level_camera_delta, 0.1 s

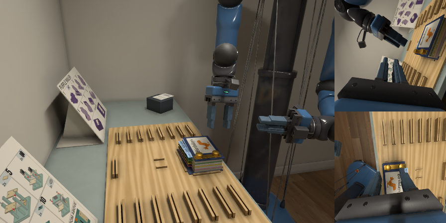R 173 307 688, -6 97 -25, -94 -13 -30, 50. L 292 280 635, -100 -4 8, -3 99 13, 16. Base. Camera 489, 0 36 93, 100 -1 0

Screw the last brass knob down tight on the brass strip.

done
